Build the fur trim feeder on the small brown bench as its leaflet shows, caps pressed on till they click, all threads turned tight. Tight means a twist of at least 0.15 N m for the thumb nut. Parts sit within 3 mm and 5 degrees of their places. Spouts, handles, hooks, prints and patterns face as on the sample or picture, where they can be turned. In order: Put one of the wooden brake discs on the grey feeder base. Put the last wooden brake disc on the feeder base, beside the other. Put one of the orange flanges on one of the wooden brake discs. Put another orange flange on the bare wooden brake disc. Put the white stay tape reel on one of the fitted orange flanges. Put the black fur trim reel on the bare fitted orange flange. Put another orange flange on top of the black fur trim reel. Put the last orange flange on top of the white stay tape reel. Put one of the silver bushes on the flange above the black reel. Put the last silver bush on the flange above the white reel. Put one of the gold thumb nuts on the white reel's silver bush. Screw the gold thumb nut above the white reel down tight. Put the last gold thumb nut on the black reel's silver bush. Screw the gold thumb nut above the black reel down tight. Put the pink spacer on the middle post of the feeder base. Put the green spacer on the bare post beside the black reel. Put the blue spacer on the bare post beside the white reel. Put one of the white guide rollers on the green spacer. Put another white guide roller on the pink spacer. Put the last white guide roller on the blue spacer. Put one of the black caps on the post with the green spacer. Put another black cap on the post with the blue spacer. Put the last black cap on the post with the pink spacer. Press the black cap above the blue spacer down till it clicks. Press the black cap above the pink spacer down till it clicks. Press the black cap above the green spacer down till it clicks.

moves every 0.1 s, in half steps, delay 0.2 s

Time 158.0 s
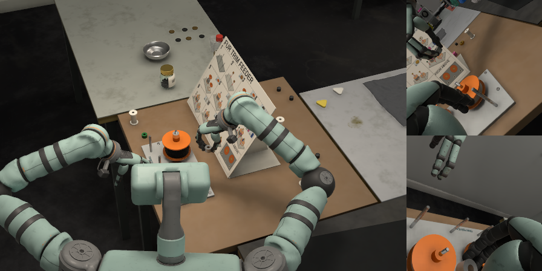C543 R501814578500600500408500540014t512526604i518552605m504552605e578804532 L450823554500600500409500459081t513511603i518411604m504411606e364797516

R468526503
R487544500
R497552499
R502544499
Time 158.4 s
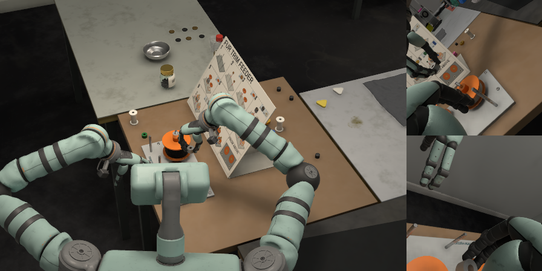C543 R490818579500600500408500540014t512526604i518552605m504552605e568804536 L450823554500600500409500459081t513511603i518411604m504411606e364797516

R504530498
R501514497
R501502497
hold
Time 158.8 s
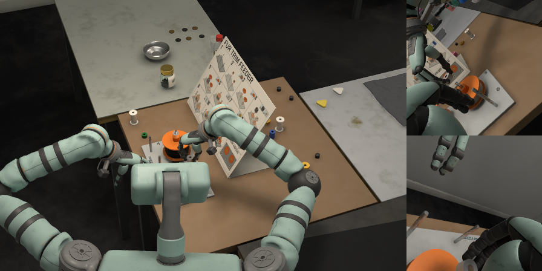C543 R490827579500600500408500540014t512526604i518552605m504552605e570810536 L450823554500600500409500459081t513511603i518411604m504411606e364797516

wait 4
R504496498
hold
hold
hold
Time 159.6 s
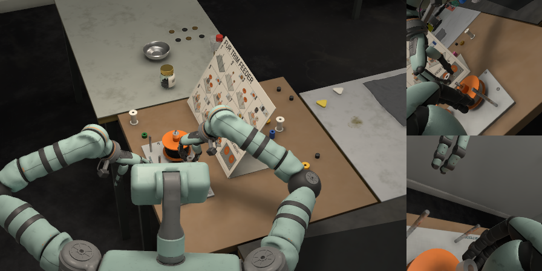C543 R490827579500600500408500540014t512526604i518552605m504552605e570811536 L450823554500600500409500459081t513511603i518411604m504411606e364797516

R499506498
R497514499
R499512498
R501508497
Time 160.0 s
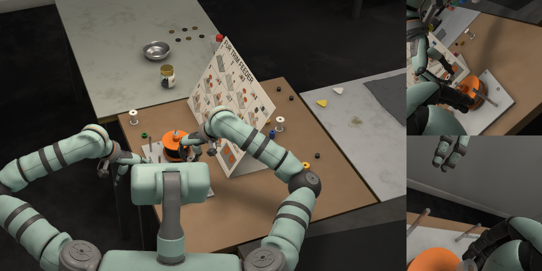C543 R490829579500600500408500540014t512526604i518552605m504552605e570811536 L450823554500600500409500459081t513511603i518411604m504411606e364797516

R501504497
R501504497
R501506497
R501506497
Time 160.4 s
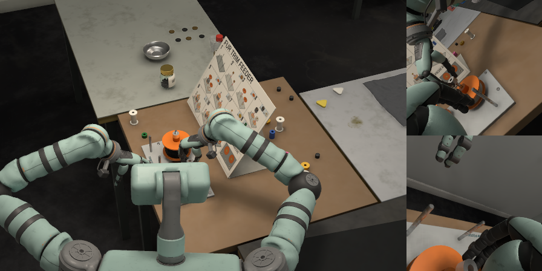C543 R490831580500600500408500540014t512526604i518552605m504552605e570813536 L450823554500600500409500459081t513511603i518411604m504411606e364797516

hold
hold
hold
R501504497
R502514499
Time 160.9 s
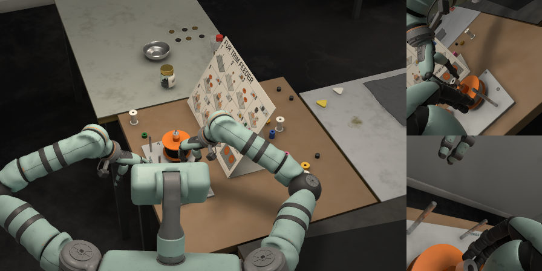C543 R490832579500600500408500540014t512526604i518552605m504552605e570814536 L450823554500600500409500459081t513511603i518411604m504411606e364797516

R500518500
R499516498
R501510497
hold
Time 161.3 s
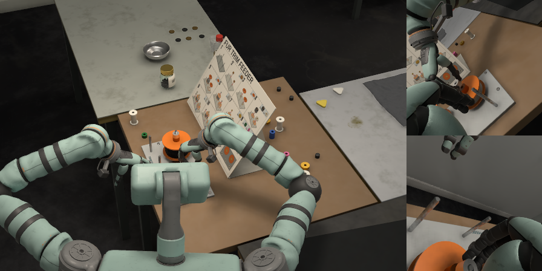C543 R490835580500600500408500540014t513526604i518552605m504552605e571816536 L450823554500600500409500459081t513511603i518411604m504411606e364797516

hold
hold
Rt501505499i500497499m500497499
R502496499500498500500t501500500i500499500m500499500
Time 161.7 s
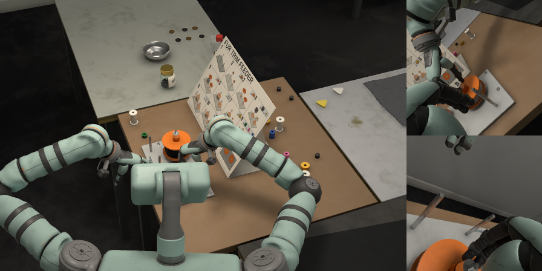C543 R490837580500600500408500540014t513526604i518552605m504552605e571817536 L450823554500600500409500459081t513511603i518411604m504411606e364797516

Rt500499500i500501500m500501500
R501496497500502500500t500499500i500502500m500502500
Rt499498500i500503500m500503500
R501494497500498500500t499498500i500503500m500503500
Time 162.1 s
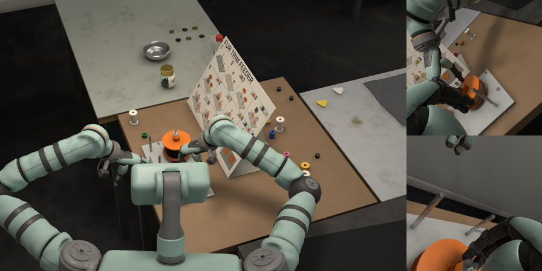C543 R490837580500600500408500539016t513524604i518553605m504553605e571817536 L450823554500600500409500459081t513511603i518411604m504411606e364797516

R501476497t500492500i500508500m500509500
R501458497t500487500i500513500m500514500
R507450496t500487500i499513500m500513500
R516450496
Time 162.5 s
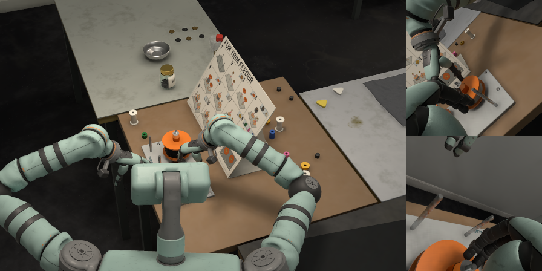C543 R490835580500600500408500539024t512521604i519557605m504558605e570816536 L450823554500600500409500459081t513511603i518411604m504411606e364797516

R541460497
R568472496i500502500
R591482493500498500500
R602488492500496500500
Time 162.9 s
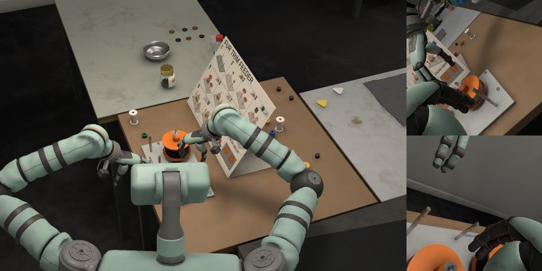C543 R494825579500600500408500539049t512509604i518570605m504570605e573810535 L450823554500600500409500459081t513511603i518411604m504411606e364797516

R606492492499492498500
R606492492499490498500
R606492492499490498500
R605492490499490498500
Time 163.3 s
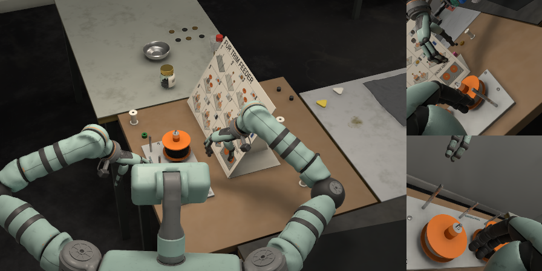C543 R516823578500600500407500536050t512508604i518571605m504570605e586810527 L450823554500600500409500459081t513511603i518411604m504411606e364797516

R604490487499496498500
R604490487499504498500
R602500496500514500500
R596514511500520500500
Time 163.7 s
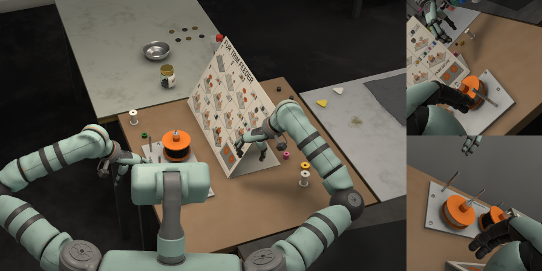C543 R539822576500600500405500530050t512508604i518571605m504570605e597809516 L450823554500600500409500459081t513511603i518411604m504411606e364797516

R587528529500522500500
R581538543500522500500
R577546552499520498500
R572550555501516497500
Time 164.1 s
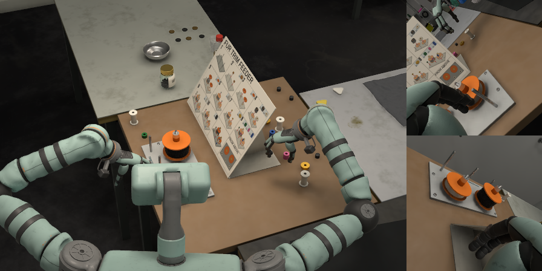C543 R560825579499600500410499543050t512508604i518571605m504570605e603809508 L450823554500600500409500459081t513511603i518411604m504411606e364797516

R564548553502512499500
R556546547502508499500
R541544535501506497500
R525538523
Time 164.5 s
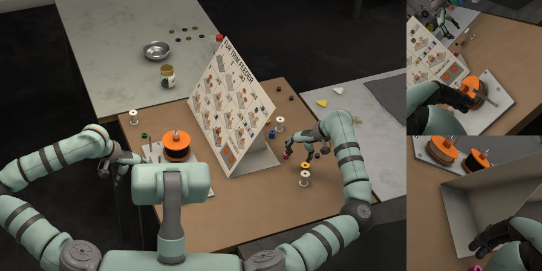C543 R576836591499600500415499553050t512508604i518571605m504570605e601814512 L450823554500600500409500459081t513511603i518411604m504411606e364797516

R512532510
R501526502
R499514498
hold
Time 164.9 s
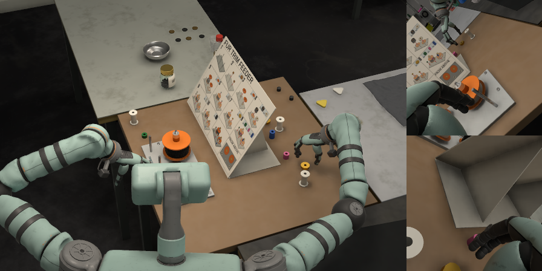C543 R583846597500600500417500555050t512508604i518571605m504570605e598819516 L450823554500600500409500459081t513511603i518411604m504411606e364797516

hold
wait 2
R496496497
hold
R496496497
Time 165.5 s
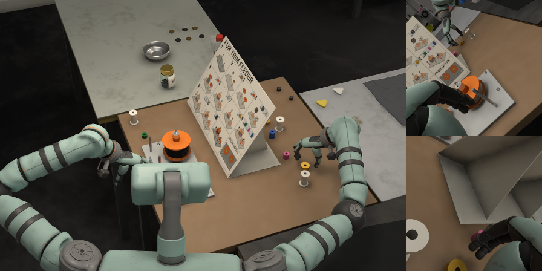C543 R583847597500600500417500556050t512508604i518571605m504570605e598819516 L450823554500600500409500459081t513511603i518411604m504411606e364797516

hold
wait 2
R498506496t500506500i500494500m500494500
R496514497t500512500i500489500m500489500
R496518497t500512500i500488500m500488500
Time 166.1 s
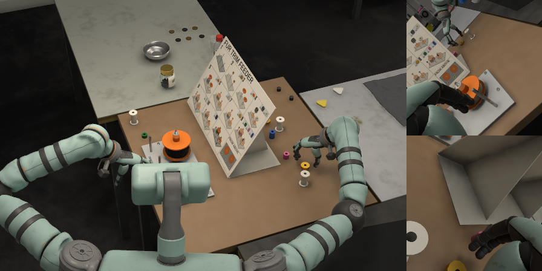C543 R583847597500600500417500556050t512508604i518571605m504570605e598819516 L450823554500600500409500459081t513511603i518411604m504411606e364797516

R497518499t500511500i500488500m500487500
R499514498t500509500i500495500m500494500
R498508496t500498500i500497500m500495500
Rt501504499i500496499m500498499
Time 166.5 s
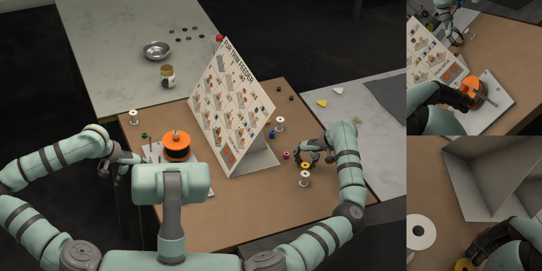C543 R582851597500600500417500555026t512520605i518558605m504558606e598821515 L450823554500600500409500459081t513511603i518411604m504411606e364797516

Rt502511497i500492498m500496498
R501498497t502517495i499491497m500496498
hold
Rt501514496i499491497m500495498
